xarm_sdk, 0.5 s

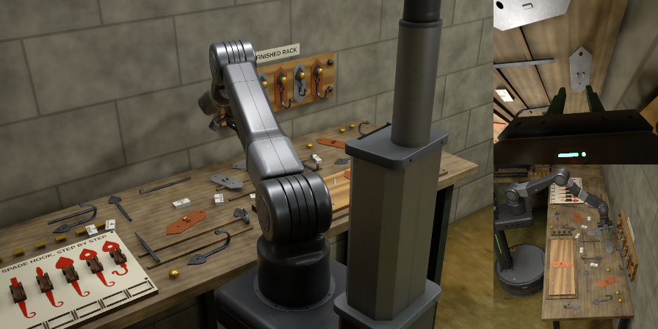R 691 -440 884, 7 -36 -93, 99 -10 12, 38. Base. Camera -518 598 1572, 69 -58 -43, -66 -75 -5
arm.set_servo_cartesian([691.5, -439.9, 883.7, 172.9, 20.7, 81.8])
arm.set_gripper_position(296)
base.move(0.0, 0.0, 0.0)

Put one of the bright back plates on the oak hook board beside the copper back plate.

arm.set_servo_cartesian([705.6, -441.8, 864.2, 171.1, 20.6, 78.7])
